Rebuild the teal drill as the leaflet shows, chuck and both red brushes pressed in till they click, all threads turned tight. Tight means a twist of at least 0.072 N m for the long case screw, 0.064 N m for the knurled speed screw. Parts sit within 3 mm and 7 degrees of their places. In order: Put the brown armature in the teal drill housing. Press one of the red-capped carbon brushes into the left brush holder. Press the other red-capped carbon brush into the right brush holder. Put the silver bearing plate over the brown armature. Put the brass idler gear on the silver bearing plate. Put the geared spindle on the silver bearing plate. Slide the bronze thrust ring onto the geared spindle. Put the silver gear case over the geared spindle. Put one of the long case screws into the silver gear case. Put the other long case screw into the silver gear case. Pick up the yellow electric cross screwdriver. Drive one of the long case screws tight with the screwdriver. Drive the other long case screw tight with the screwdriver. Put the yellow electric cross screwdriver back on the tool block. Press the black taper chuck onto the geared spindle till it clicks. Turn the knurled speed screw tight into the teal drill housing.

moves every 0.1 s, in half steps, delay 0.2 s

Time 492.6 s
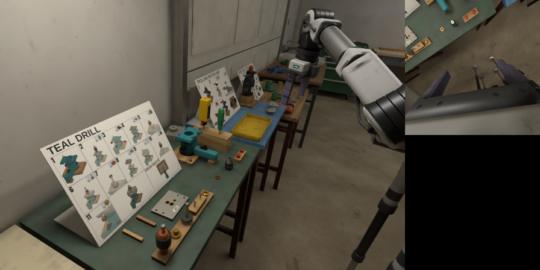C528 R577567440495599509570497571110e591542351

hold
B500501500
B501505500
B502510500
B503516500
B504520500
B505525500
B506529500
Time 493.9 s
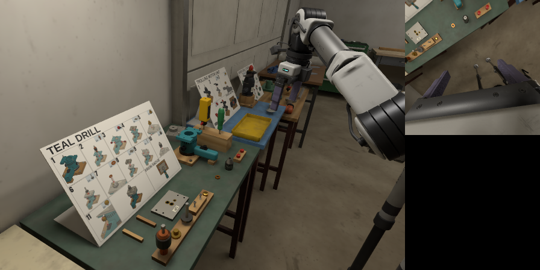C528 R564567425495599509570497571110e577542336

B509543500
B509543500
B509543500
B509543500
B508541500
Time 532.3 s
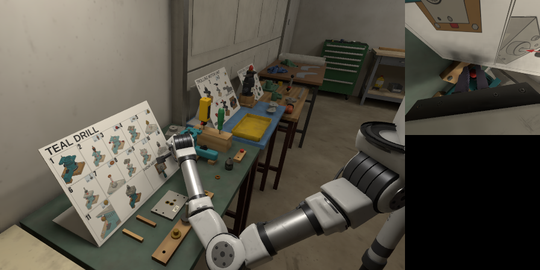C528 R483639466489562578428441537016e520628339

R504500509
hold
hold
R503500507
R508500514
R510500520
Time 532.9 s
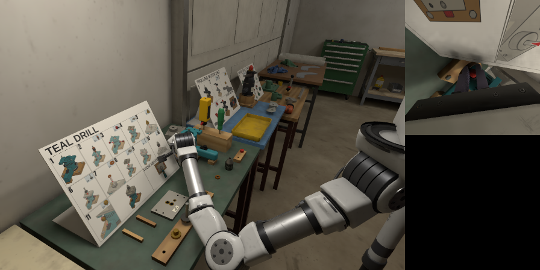C528 R484639467489562577428441537016e520628340

R512500525
R514500529
R514500531
R514500529
hold
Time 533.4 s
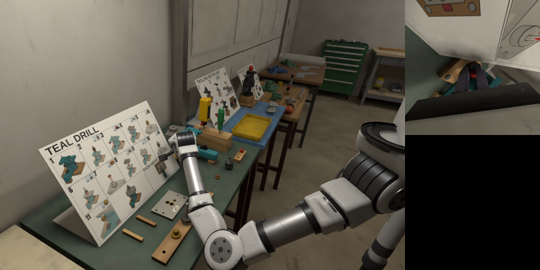C528 R484639468488564576428442537017e520628341

hold
hold
R512500525
R511500522
R509500518e499498503
R506500515
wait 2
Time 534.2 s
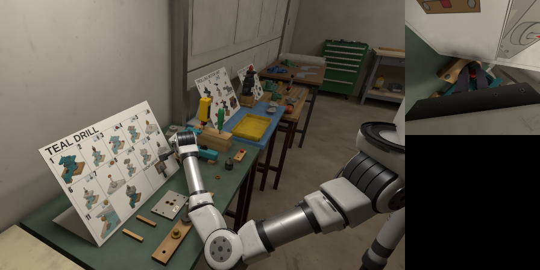C528 R484639468488564576428442537016e519627341

hold
R503500507
R500500500
R499500496
R498500494
R498500494502502499500
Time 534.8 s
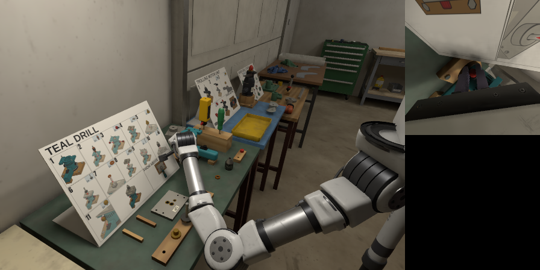C528 R484639468489563577428441537016e520627341

hold
hold
R500500500 B500500500
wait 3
R499500498500500500511
hold
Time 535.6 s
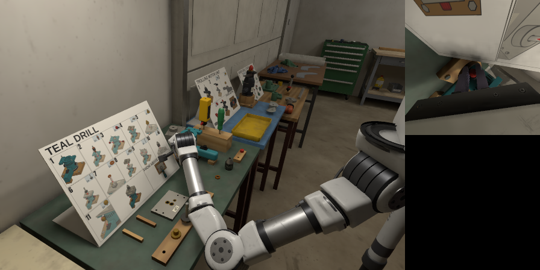C528 R484639468489562578428441537016e520627340

hold
hold
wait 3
R499496492
R499490481
R500482472
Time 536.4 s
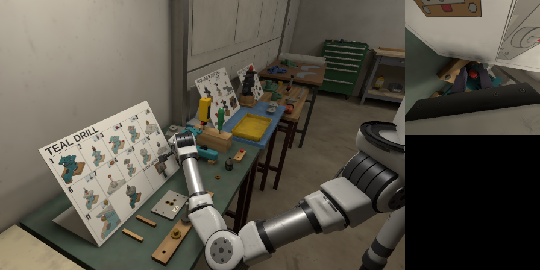C528 R484639468489562578428441537027e520628340

R500478468
R502478471
R502484478
R502492488
R500498496
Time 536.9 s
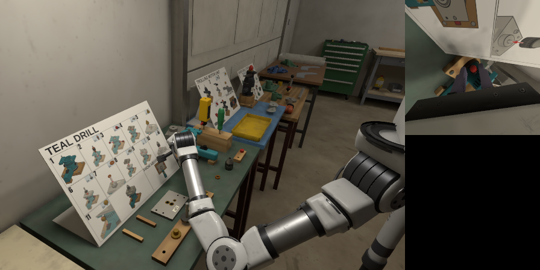C528 R484635461489562578428441537027e520627335

hold
hold
R500502500
Re502496499
Re506490498
Re510486498
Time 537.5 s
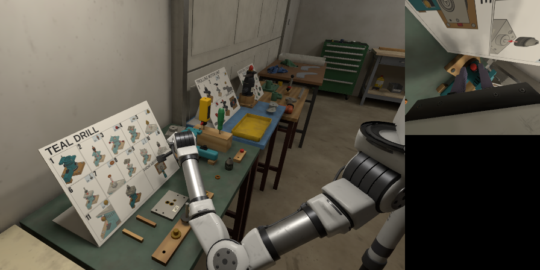C528 R484634460489562578428441537027e521627334

Re513484499
Re513482499
Re513482499
Re513482499
Re510482498
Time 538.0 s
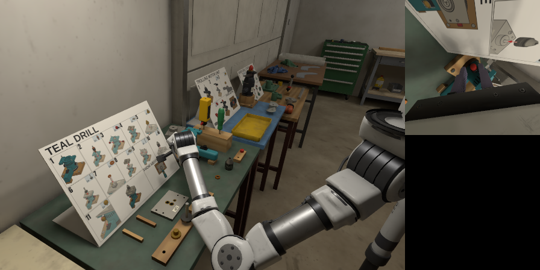C528 R484634460489562578428441537027e523623333

R500500500e508484499
R500500500e504490500
Re502494499
hold
hold
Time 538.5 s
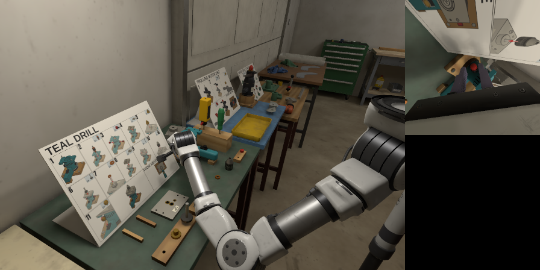C528 R484634460489562578428441537027e526619333

hold
R505488496496500506500
R512478493491502514500
R525464488485504527500
R540454486479506539503
R551450487475508544500
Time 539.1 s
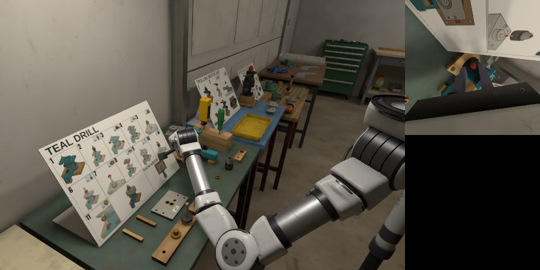C528 R485632459486564576432439540027e525617332

R559454492473508545504
R568464497471508546500
R572474502472508548506
R574484507473508547500
R573494512473508547500e470456566
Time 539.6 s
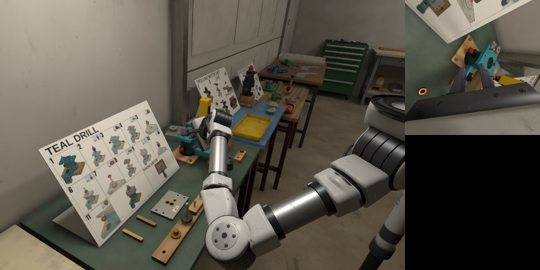C528 R499620456464569562462428558031e518607333

R573502516471506546500e470454583
R573508521471506546500e471438602
R572514525473508547500e476416619
R569518527473508547504e487400636
R567522529472508548500e508408652
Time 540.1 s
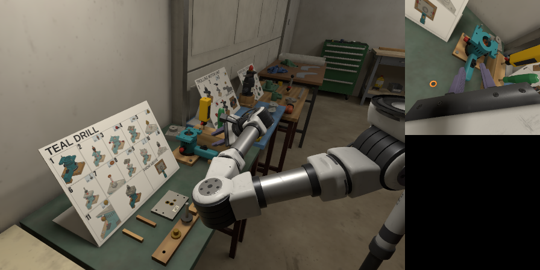C528 R519619459439562549498436577033e510594352

R565524534471508546500e532422657
R562528538473506545500e553434657
R559530541473506547500e577444657
R558532544472508548500e595456648
R554532550473508545500e610458637
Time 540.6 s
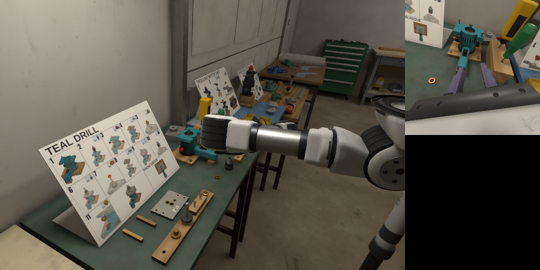C528 R537625467419540542527462588037e515572391

R545532555477506539500e609476614
R539530556480504531500
R527528547488502518500e570508552
R515522533494502507500e550496534
R507508519497502503500e529490519
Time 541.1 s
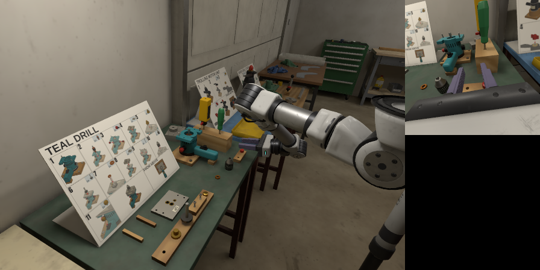C528 R550633481410514541541496591037e542565423

R504504505
hold
hold
hold
R500508500
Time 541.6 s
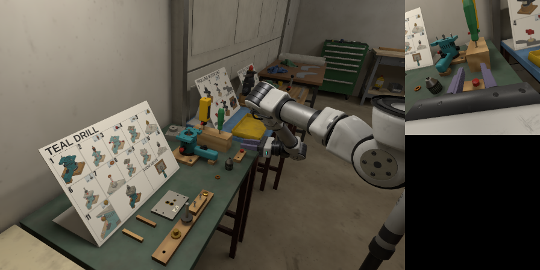C528 R552636485410512542542500591037e550565428

R500518500
R500528500
R500532500
R500528500499500498500
R500520500
